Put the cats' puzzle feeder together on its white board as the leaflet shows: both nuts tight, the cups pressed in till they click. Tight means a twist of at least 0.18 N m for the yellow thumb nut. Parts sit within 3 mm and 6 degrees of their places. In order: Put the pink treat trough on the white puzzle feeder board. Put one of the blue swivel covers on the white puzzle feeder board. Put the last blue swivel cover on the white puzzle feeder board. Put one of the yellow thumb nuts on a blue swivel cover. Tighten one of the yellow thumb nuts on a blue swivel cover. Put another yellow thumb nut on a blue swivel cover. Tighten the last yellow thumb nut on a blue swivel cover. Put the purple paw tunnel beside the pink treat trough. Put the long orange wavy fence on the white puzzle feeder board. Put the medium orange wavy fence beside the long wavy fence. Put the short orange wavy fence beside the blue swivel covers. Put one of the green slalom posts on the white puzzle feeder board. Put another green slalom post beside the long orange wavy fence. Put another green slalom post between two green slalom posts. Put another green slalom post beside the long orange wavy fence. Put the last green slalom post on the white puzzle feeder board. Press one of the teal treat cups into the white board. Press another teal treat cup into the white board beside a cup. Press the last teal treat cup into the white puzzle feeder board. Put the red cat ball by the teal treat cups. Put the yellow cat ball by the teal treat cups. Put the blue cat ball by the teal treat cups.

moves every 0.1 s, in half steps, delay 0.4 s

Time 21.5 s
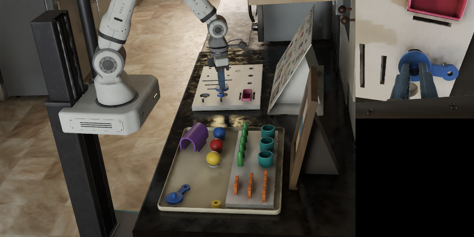C529 R516723704500600500511500401012e458592703

R500510500
R500512500
R500512500
R500512500
R500512500
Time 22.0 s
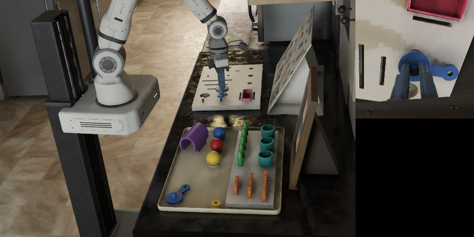C529 R517725704500600500512500401012e459593703

R498512501
R500510500
R500510500
R500512500
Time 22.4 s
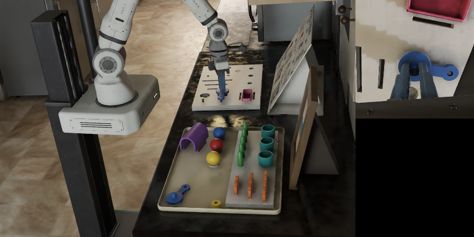C529 R517727704500600500512500401012e461594703

R500510500
R500504500
hold
hold
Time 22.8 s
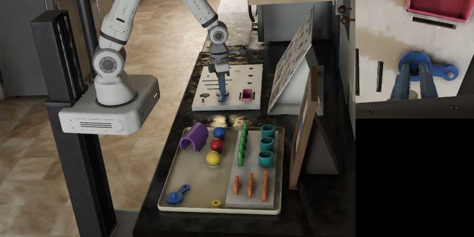C529 R517729704500600500512500401012e463595703

R500500500
hold
hold
hold
R500500500500500500518
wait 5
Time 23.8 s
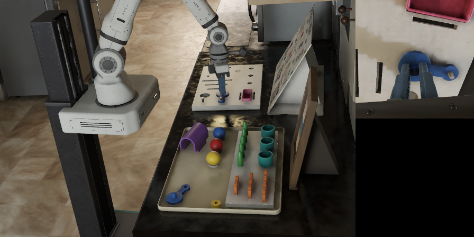C529 R517730704500600500512500401012e463595703

R500498500
R500488500
R500472497
R495450484500502500500
R488436464500506500500
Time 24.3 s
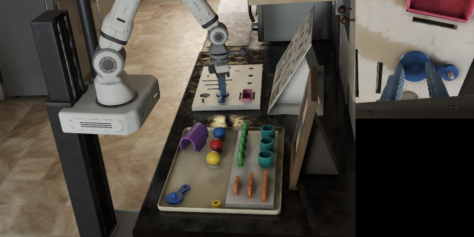C529 R517730704500600500512500401030e463595703

R479446433500520500500
R473468408500538500500
R469488393498556501500
R467496390498566501500
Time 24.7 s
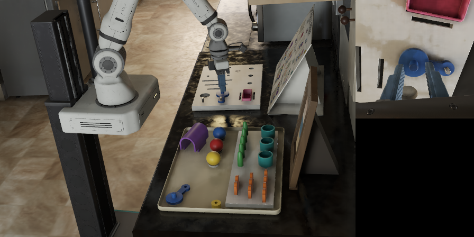C529 R516725703500600500511500401030e459593702

R466500388498572501500
R467502387500574500500
R467504387500572500500
R467502387498572501500
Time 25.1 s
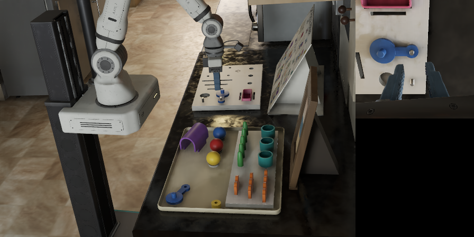C529 R511717684500600500482500402030e449589694

R467502387498572501500
R469502386497574500500
R466502385497574500500
R466502385498572501500
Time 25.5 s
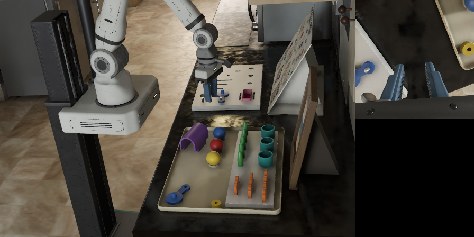C529 R505717664500600501441501419030e448589688

R467502387498572501500
R469504386498572501500
R469502386498572501500
R467502387498572501500
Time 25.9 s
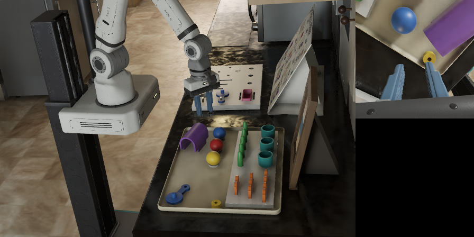C529 R497717639501600500407501464030e447591676

R467502387498574501500
R467502387498574501500
R469502386498572501500
R467502387498572501500
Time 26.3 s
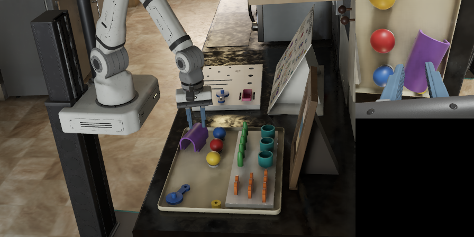C529 R491717616500600501401500513030e446595665

R467504387497572500500
R467504387497570500500
R468506389500568500500
R467510390500564500500
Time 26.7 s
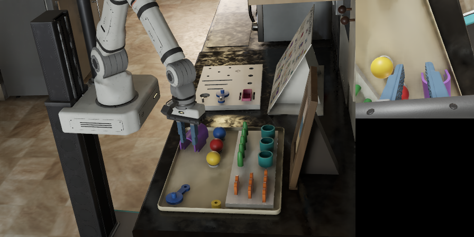C529 R485718596500600500416500555030e446600656

R471524399498548501500
R474536412498528501500
R485540444
R492536476
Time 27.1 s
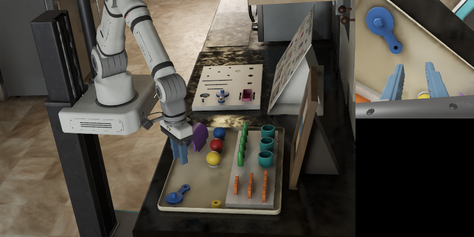C529 R478718573500600500453500588030e445608642

R499522496497500500500
hold
hold
hold
